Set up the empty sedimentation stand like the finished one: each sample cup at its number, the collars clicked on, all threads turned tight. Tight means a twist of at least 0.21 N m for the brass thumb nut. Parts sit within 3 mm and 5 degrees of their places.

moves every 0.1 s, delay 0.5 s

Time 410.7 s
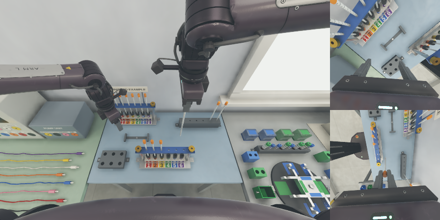C552 R514583317501600501500499600012e582497286 L442636338500600500566500425080e396533291 E500552

hold
hold
hold
hold
hold
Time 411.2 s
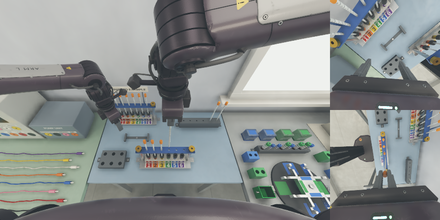C552 R506586308501600500500500600012e577497288 L442636338500600500566500425080e396533291 E500552

hold
R502504498
R503509497
R503512497
R502512497
R502509497
R501505498
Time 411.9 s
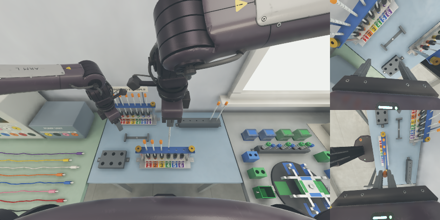C552 R506586308500600500500500600012e577498289 L442636338500600500566500425080e396533291 E500552

R501502499
hold
hold
R501505499
R501513499
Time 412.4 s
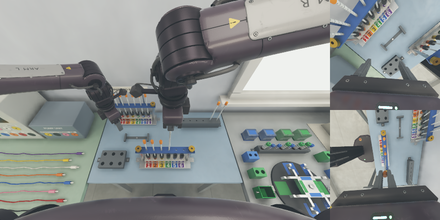C552 R506592307500600500500500600012e577500291 L442636338500600500566500425080e396533291 E500552

R501525500499500500500e493509510
R501533501
R500535501499500500500
R500533500
R501532499
